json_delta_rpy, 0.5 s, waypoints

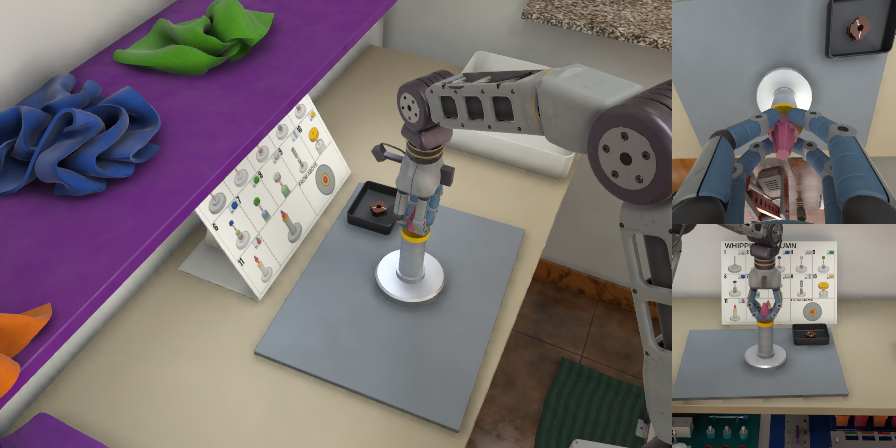R 690 -404 1018, 0 1 -100, -27 -96 -1, 7, tips 19 -11 145, 18 12 146, -18 10 145, -18 -13 146. Base. Camera 669 422 1821, 14 -69 -71, -98 -19 -1

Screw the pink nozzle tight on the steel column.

{"arm": {"position": {"x": 0.2, "y": -0.5, "z": 1.8}, "rotation": {"roll": -0.5, "pitch": 0.1, "yaw": -69.2}, "grip": 0.00, "thumb": {"thumb_x": -0.6, "thumb_y": 7.9, "thumb_z": -2.6}, "index": {"index_x": 0.0, "index_y": -13.5, "index_z": -5.7}, "middle": {"middle_x": 0.0, "middle_y": -11.3, "middle_z": -4.6}, "ring": {"ring_x": 0.0, "ring_y": 14.2, "ring_z": -6.1}}, "base": {"forward": 0.0, "left": -0.1, "turn_left": 0.0}}
